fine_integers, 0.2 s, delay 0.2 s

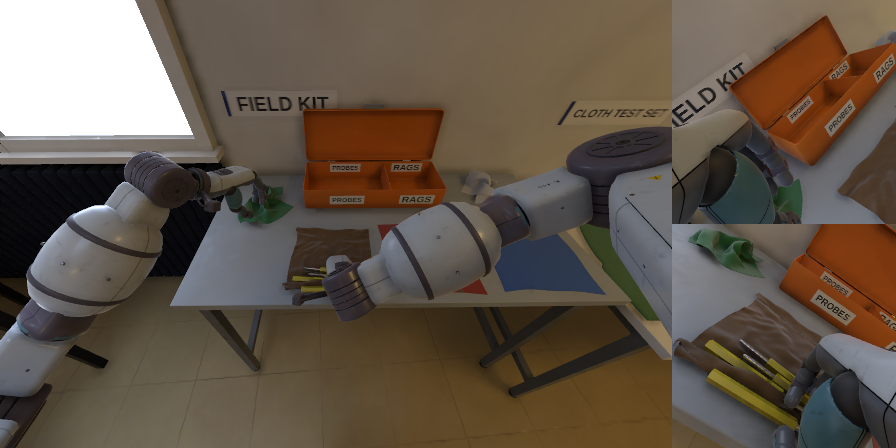R 546 -2 833, 4 1 -100, 100 0 4, 11, tips 24 36 133, 26 81 135, 9 54 93. L 709 229 1003, 23 -11 -97, -88 41 -25, 29, tips 21 -33 153, 30 -83 155, 6 -83 155. Base. Head 0 45. Camera 197 0 1446, 71 0 -71, 0 -100 0
54603,-202,83284,21970,22082,522,1110,2428,3584,13316,2584,8074,13523,851,5394,9254,70897,22921,100338,-16054,25252,-3291,2907,2093,-3338,15303,3015,-8289,15488,575,-8281,15481,0,0,0,12,7864

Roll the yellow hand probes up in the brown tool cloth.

54431,-296,82889,21977,22081,523,1147,2431,3594,13316,2607,8073,13514,851,5396,9268,70924,22900,100307,-16054,25253,-3292,2933,2123,-3395,15310,3009,-8213,15485,581,-8223,15476,-5,3,0,15,7858
